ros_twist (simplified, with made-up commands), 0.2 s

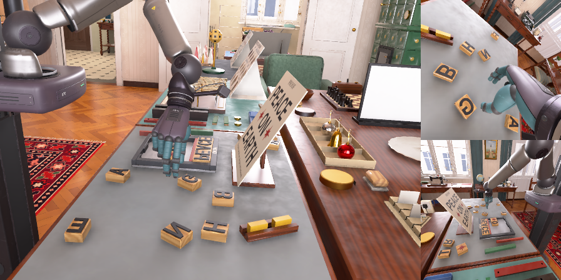R 480 -166 79, -1 1 -100, -15 -99 -1, 59, tips 15 10 124, 23 84 125, 6 84 125, -10 40 66, -22 39 60. Base. Camera 579 -901 434, -3 93 -36, 100 5 5

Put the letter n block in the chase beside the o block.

twist: {linear: {x: 0.026, y: -0.191, z: -0.003}, angular: {x: -0.01, y: 0.02, z: 1.29}}
gripper: {position: 0.059}
thumb: {thumb_x: 0.000, thumb_y: 0.000, thumb_z: 0.000}
index: {index_x: 0.000, index_y: 0.000, index_z: 0.000}
middle: {middle_x: 0.000, middle_y: 0.000, middle_z: 0.000}
ring: {ring_x: 0.000, ring_y: 0.000, ring_z: 0.000}
little: {little_x: 0.000, little_y: 0.000, little_z: 0.000}
cmd_vel: {linear: {x: 0.000, y: 0.000}, angular: {z: 0.00}}
